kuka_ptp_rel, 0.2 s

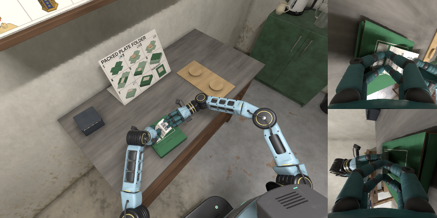R joints 110 23 -133 63 -154 -54 75, 612 -4 896, 10 95 -30, 3 -31 -95, 0, tips 18 -5 130, 19 5 129, -19 5 130, -19 -5 130. L joints 77 29 -57 75 -94 82 -27, 607 78 866, 23 -52 -83, 32 -76 56, 0, tips 19 12 131, 19 -3 127, -19 -3 127, -19 12 131. Torso joints 492. Base. Camera 221 275 1745, 47 -31 -83, -55 -83 0

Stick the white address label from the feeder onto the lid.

R: PTP_REL {A1 -0.08, A2 -0.11, A3 0.02, A4 -0.13, A5 0.01, A6 0.00, A7 0.01}
R: SET_thumb({thumb_x 0.0, thumb_y -11.8, thumb_z 7.2})
R: SET_index({index_x 0.0, index_y 21.0, index_z 17.0})
R: SET_middle({middle_x 0.0, middle_y 19.5, middle_z 14.7})
R: SET_ring({ring_x 0.0, ring_y -19.2, ring_z 14.2})
L: PTP_REL {A1 0.01, A2 -0.02, A3 0.00, A4 -0.08, A5 0.02, A6 0.00, A7 -0.05}
L: GRIP(23.6)
L: SET_index({index_x 0.0, index_y -3.7, index_z 1.2})
L: SET_middle({middle_x 0.0, middle_y -3.7, middle_z 1.2})
